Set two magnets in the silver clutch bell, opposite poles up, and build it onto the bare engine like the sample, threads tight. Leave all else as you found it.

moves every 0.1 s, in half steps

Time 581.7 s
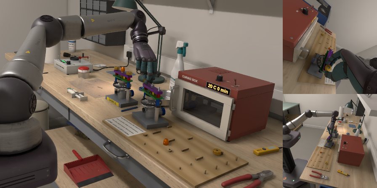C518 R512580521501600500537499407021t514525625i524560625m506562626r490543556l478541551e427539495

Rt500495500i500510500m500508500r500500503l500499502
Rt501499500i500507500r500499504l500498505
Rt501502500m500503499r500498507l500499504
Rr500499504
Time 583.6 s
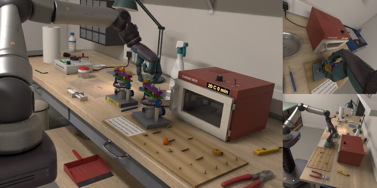C518 R512580521499600500599501487030t515524625i524569625m506569625r490540566l478539560e407522482

R497500497500382497500
R498500496501398496500
R500498497503412497500
R497496497503424497500
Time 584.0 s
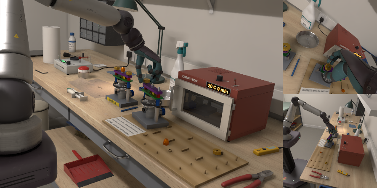C518 R512581521499600500591501542030t515524625i524569625m506569625r490540566l478539560e415502466

R499494499501432499500
R497494497501438499500e573454431
R500496497501438499500
R500496497501438499500
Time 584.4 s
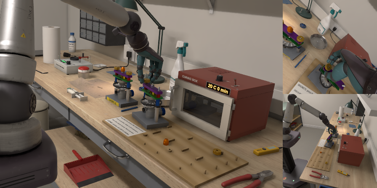C518 R512581521500600500571501570030t515524625i524569625m506569625r490540566l478539560e427494454

R500496497501434499500
R500494497503428500500
R500494497503418500500e574498476
R500496497501406501500
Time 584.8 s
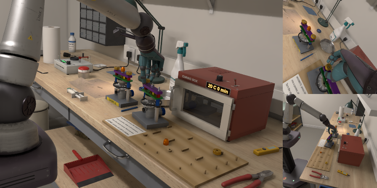C518 R512580521500600499538501593030t515524625i524569625m506569625r490540566l478539560e439491447

R500496497500392500500
R501498499503378500500
R501496496503370500500
R501498496503370503500e599556544
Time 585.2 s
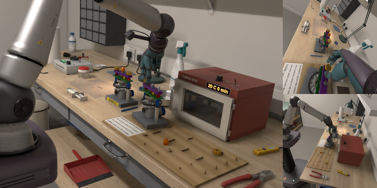C518 R512580521500600499473501596030t515524625i524569625m506569625r490540566l478539560e452495449

R503498494501382501500
R500500494501402501500t500507500i500495500m500495500
R500500494501434501500
Rt500506500i500495500m500495500
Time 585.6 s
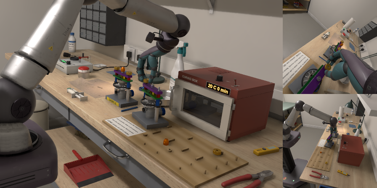C518 R512580521500600500432500573022t515528625i524565625m506565625r490540566l478539560e464503455

Rt500500499i500495500m500495500
Ri500499500m500498500
Rt500507498i499498499m500499499r500500499
Rt501513498i499497499m500498499r500500497l501501498
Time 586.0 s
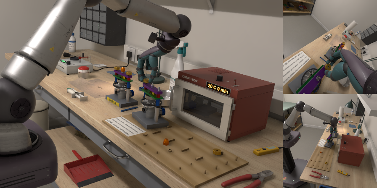C518 R512580521500600500428500569019t515529624i524563625m506563625r490540566l478539559e466504456

Rt501514497i499496498m500497498l501501497
Rt501511497m500496498r500500497
Ri499495498r500500497l501500498
Rr500500497l500500498
Ri499495499r500500497l500500498
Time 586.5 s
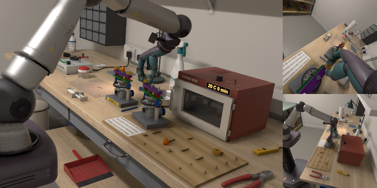C518 R512580521500600500428500569018t515531624i524564625m506563625r491540560l479540555e466504456

hold
Rr500501497l500501498
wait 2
Rr499501498l500501498
R499500499500502500500
